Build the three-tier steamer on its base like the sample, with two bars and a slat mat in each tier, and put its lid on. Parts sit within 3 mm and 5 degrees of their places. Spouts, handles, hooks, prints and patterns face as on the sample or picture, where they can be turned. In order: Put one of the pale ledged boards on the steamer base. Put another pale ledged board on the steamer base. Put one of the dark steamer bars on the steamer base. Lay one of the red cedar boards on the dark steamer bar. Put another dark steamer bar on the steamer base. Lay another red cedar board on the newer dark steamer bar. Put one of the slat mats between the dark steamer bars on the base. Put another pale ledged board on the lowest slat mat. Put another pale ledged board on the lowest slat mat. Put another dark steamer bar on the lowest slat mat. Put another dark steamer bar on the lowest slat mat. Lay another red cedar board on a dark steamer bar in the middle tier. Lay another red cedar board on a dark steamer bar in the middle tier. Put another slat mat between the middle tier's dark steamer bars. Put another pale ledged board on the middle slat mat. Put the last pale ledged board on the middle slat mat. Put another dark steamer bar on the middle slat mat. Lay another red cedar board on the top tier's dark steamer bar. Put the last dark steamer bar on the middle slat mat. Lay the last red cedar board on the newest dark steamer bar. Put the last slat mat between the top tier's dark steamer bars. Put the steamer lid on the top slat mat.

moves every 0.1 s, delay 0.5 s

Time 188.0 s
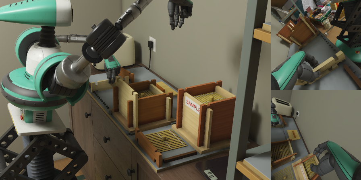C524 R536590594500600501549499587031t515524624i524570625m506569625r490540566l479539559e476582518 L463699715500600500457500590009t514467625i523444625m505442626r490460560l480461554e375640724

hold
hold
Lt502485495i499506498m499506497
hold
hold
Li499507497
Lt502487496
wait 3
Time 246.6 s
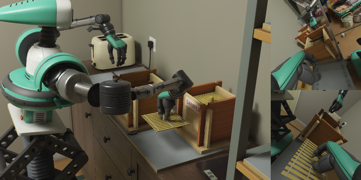C524 R528677580501600501461499592009t515534624i523556625m506560625r490541557l479541552e483620499 L474658675499600500427500568027t515474625i524433626m506432626r490460566l479461559e384630725

R497473508500519500500
R495476512500519500500
R493481517500519501500
R491488522500519500500
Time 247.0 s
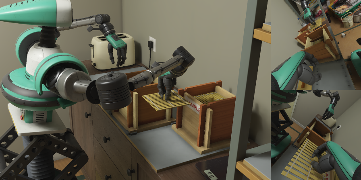C524 R528656580501600501464499593009t515534624i523556625m506560625r490542556l478542551e482615499 L474658675499600500427500568027t515474625i524433626m506432626r490460566l479461559e384630725

R490496525500519500500
R489501526500519500500
R488503526500519500500
R488504526500519500500
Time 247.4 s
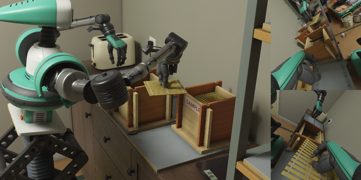C524 R526644584501600500489500599009t515534624i523556625m506560625r490543556l478542551e480614497 L474658675499600500427500568027t515474625i524433626m506432626r490460566l479461559e384630725

R489503526501519500500
R489503526501519500500
R488503526501518500500
R488503526500519500500
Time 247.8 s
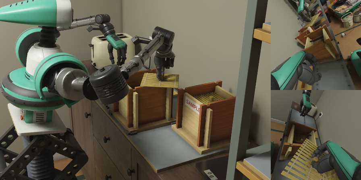C524 R522641593500600500517500599009t515534624i523556625m506560625r490543556l478542551e479609498 L474658675499600500427500568027t515474625i524433626m506432626r490460566l479461559e384630725

R489503526500519500500
R489504526500519500500
R489504526501519500500
R489503526501519500500e498472536
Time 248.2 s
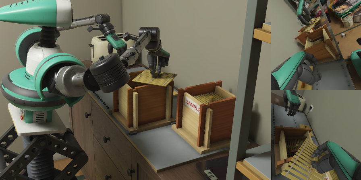C524 R517643604500600500543500590009t515534624i523556625m506560625r490543556l478542551e480601503 L474658675499600500427500568027t515474625i524433626m506432626r490460566l479461559e384630725

R489503526500519500500e502479538
R489505525500519500500e505485538
R490507524501518500500e510494536
R493509518501514500500e515503527
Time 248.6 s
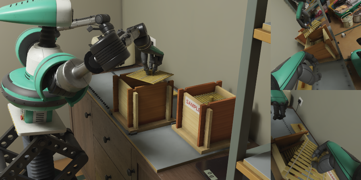C524 R513645615500600500565500576009t515534624i523556625m506560625r490543556l478542551e479588514 L474658675499600500427499568027t515474625i524433626m506432626r490460566l479461559e384630725

R496512508500509500500e516510515
R499510502e512510506
Re506506501
hold
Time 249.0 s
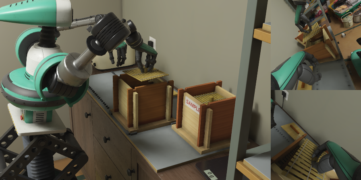C524 R508647626500600499584500555009t515534624i523556625m506560625r490543556l478542551e480578530 L474658675499600500427499568027t515474625i524433626m506432626r490460566l479461559e384630725

hold
hold
R500501499
R500504499501500499500
